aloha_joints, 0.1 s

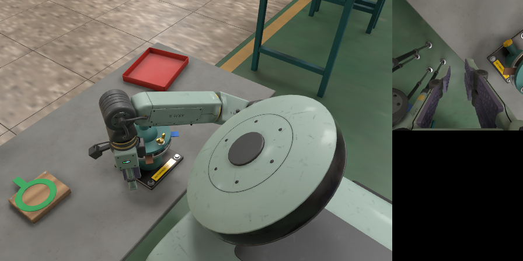R joints 75 115 -47 123 -44 107 11, 496 -4 246, 0 0 -100, 81 -59 0, 24. Torso joints 592. Base. Camera -16 302 1004, 48 -52 -71, -74 -67 0
[1.313, 2.004, -0.821, 2.149, -0.764, 1.863, 0.196, 0.20, 0.592, 0.000, 0.000, 0.000]

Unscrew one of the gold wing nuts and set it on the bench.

[1.372, 1.999, -0.855, 2.097, -0.808, 1.884, 0.528, 0.17, 0.592, 0.000, 0.000, 0.000]
